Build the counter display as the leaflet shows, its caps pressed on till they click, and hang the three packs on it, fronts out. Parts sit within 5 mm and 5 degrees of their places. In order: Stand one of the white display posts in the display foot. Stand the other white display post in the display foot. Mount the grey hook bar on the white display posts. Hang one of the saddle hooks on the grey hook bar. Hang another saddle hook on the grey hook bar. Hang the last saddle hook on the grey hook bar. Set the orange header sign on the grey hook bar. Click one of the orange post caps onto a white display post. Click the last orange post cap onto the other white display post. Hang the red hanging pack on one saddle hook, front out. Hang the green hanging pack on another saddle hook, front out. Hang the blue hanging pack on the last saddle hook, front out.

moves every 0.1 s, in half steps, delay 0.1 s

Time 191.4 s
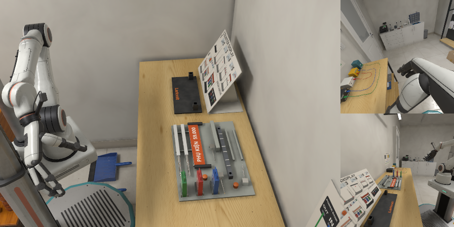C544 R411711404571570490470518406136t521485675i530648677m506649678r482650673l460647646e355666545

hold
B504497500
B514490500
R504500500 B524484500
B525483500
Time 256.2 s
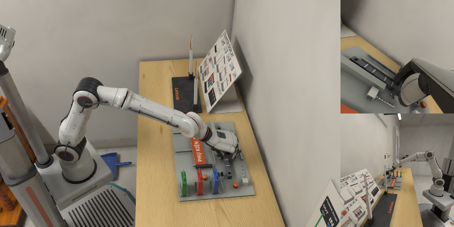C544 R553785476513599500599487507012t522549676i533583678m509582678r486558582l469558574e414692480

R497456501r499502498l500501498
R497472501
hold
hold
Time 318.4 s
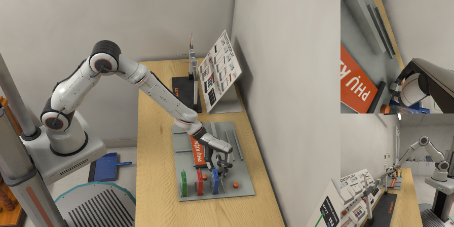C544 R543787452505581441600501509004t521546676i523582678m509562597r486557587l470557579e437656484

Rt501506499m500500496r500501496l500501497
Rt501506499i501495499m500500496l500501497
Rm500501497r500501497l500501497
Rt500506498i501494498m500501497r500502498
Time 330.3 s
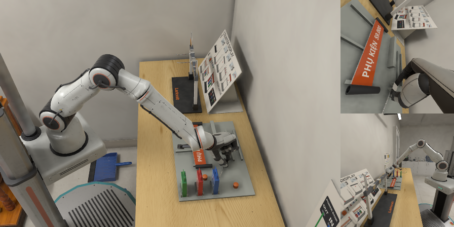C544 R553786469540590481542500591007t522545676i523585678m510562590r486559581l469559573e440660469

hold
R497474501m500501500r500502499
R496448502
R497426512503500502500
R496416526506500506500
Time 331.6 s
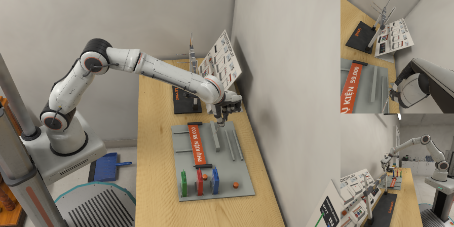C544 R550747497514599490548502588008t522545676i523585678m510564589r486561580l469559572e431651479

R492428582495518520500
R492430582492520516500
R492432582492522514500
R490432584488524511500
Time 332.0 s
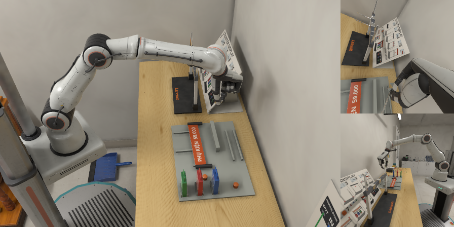C544 R548730517496599484560515578008t522545676i523585678m510564589r486561580l469559572e431651489

R490434584489524507500
R489436585489526503500
R487440586488528500500
R485442589488528497500
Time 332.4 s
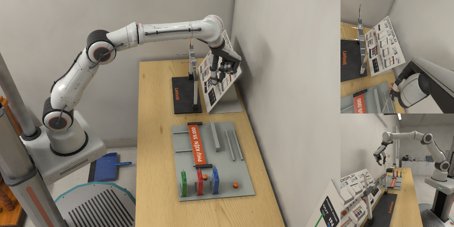C544 R546718532489597477572523565008t522545676i523585678m510564589r486561580l469559572e432652496

R481446592487530494500
R477452590488530493500
R472462591487530490500
R466472589487530490500
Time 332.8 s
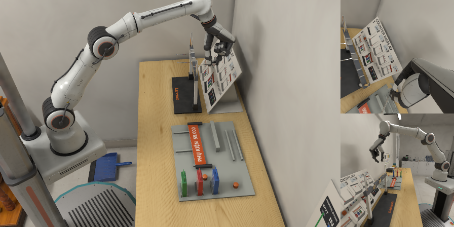C544 R542707552488595471586525545008t522545676i523585678m510564589r486561580l469559572e431655507

R459490585486532489500
R457508577485532490500
R452538566483530494500
R453562549482526496500
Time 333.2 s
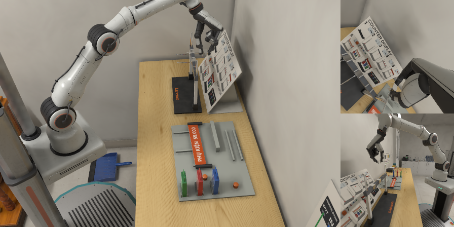C544 R534706570488593465596520520008t522545676i523585678m510564589r486561580l469559572e429659520

R461578528482518498500
R472580511485512502500
R484566499491508504500
R492546497
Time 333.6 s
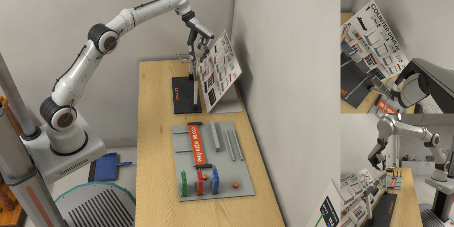C544 R526722575483588456598521505008t522545676i523585678m510564589r486561580l469559572e427662528

R498522496
R498506496500500500500
hold
hold
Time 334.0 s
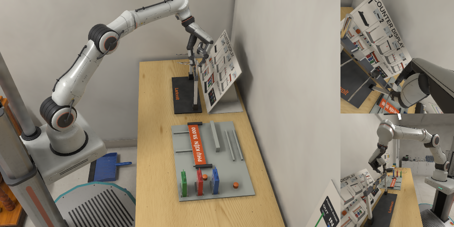C544 R526727575483588455598521504008t522545676i523585678m510564589r486561580l469559572e427663529

Rt503518495
hold
hold
hold
hold
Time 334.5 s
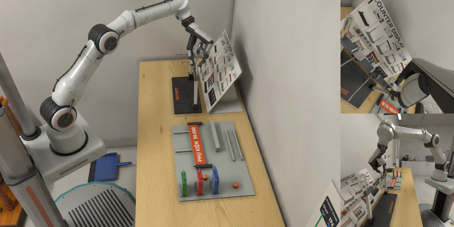C544 R526727575483588455598521504008t522545676i523585678m510564589r486561580l469559572e427663529

R499498494
hold
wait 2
R499500497500498500500
R499504497499498502500
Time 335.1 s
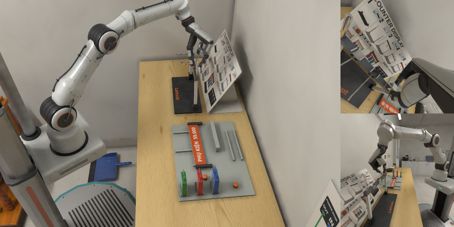C544 R526727574483588455598521505008t522545676i523585678m510564589r486561580l469559572e427662529

R499506497499498502500
R501506498501496503500
R499506497
R498506496
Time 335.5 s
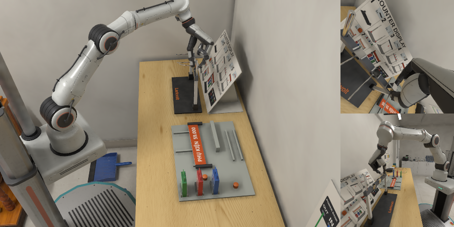C544 R526728574482587454597523507008t522545676i523585678m510564589r486561580l469559572e427663529

R495506497500500500500
R494502499
R491502499
R492504497499500497500
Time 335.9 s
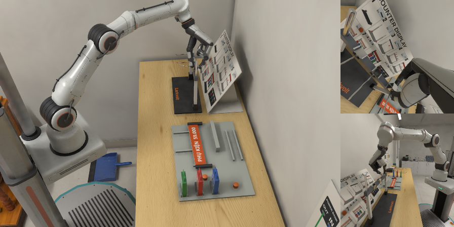C544 R525729574482587454597523507008t522545676i523585678m510564589r486561580l469559572e427662528

R495504497500500496500
R495504497501500494500
R495506497501500494500
R494508499500500493500
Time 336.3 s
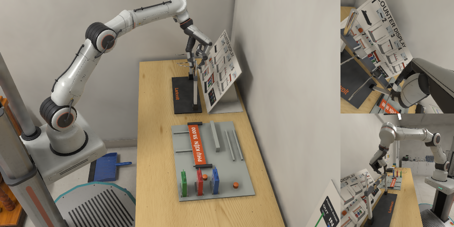C544 R525729574486588455598519507008t521545676i523585678m510564589r486561580l469559572e425660527

R497508498499500494500
R495510497499500494500
R499498497502500501500
hold
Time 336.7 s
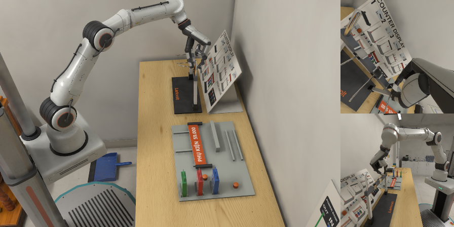C544 R524729575488588454598517507008t521545676i523585678m510564589r486561580l469559572e423659527

hold
hold
hold
R499500497
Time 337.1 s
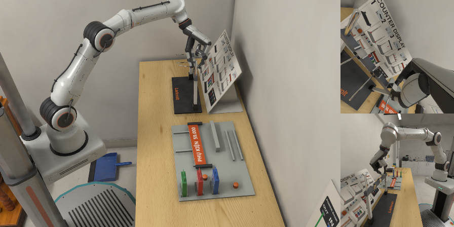C544 R525729575487588455598518507008t521545676i523585678m510564589r486561580l469559572e424659527

hold
hold
hold
hold
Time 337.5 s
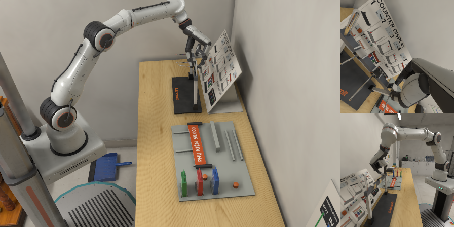C544 R525729574487588455598518507008t521545676i523585678m510564589r486561580l469559572e424659527

hold
R499500497499500502500
hold
R499502497501500503500
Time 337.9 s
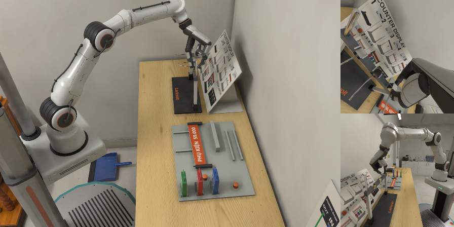C544 R525729574487588454598519507008t521545676i523585678m510564589r486561580l469559572e424660527

R497502498501500503500
R497502498500500504500
hold
R499502497
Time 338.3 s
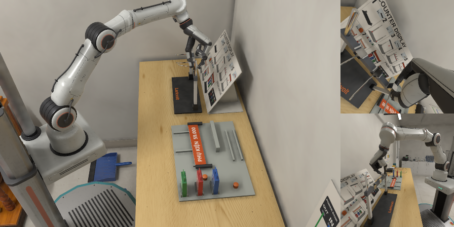C544 R524729575484588454598521507008t522545676i523585678m510564589r486561580l469559572e425660528

Rt503519495i502483495
R498498499
R497500498
R497502498499500497500
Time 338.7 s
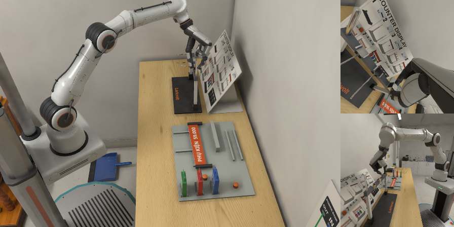C544 R524730575484588454598521507007t523546676i522586678m510564589r486561580l469559572e425661528

R497502498499502494500
R497502498500502493500
R497502498501500494500
R497504498501500494500
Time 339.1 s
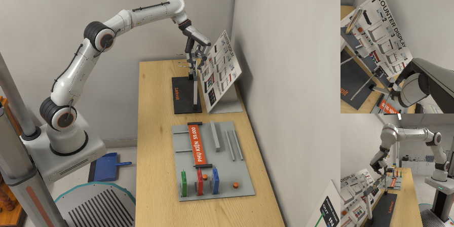C544 R524730575488588454598517506007t522546676i522586678m510564589r486561580l469559572e423659527

R498504496500500493500
R497502498500500493500
R495502497501500491500
R495502497501500491500
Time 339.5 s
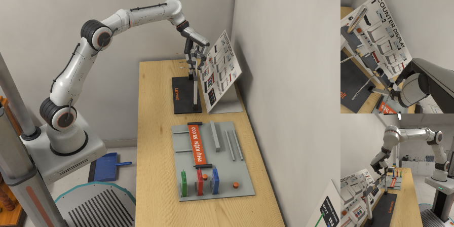C544 R524731575492589454599512506007t522546676i522586678m510564589r486561580l469559572e422657526

R497502498500500493500
R498502499500500493500
R498504496501500491500
R498502496501500491500
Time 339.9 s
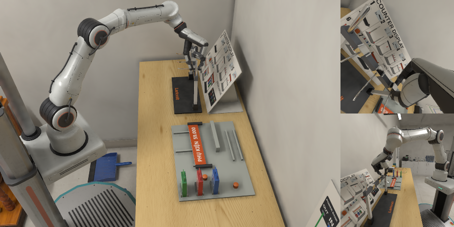C544 R524732575497589455600506507007t522546676i522586678m510564589r486561580l469559572e419655525

R497504498
R499508497499500497500
R500510496499502497500
R499508497
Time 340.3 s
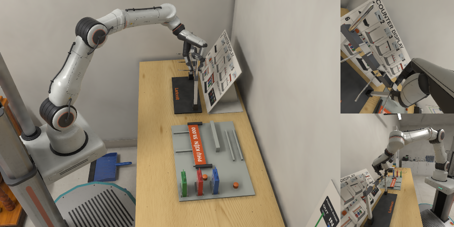C544 R524734574501589455600502507007t522546676i522586678m510564589r486561580l469559572e418653525

R499506497
R499504497
hold
hold
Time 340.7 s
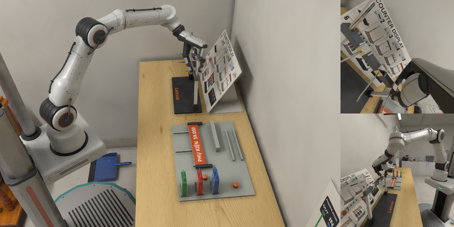C544 R524735574501589455600502506007t522546676i522586678m510564589r486561580l469559572e418654525

Rt502517495i503481494
hold
hold
Rt501510497i502490497
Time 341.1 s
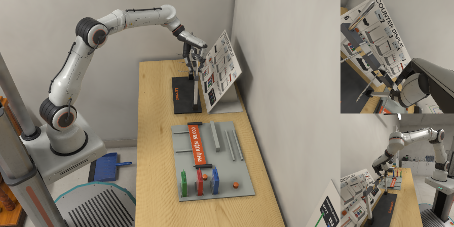C544 R524735575501589455600502506007t522546676i522586678m510564589r486561580l469559572e418654525

Rt500501500i500499500
Rt500499500i500501500
Rt500499500i499502500
Rt501498500i500502500
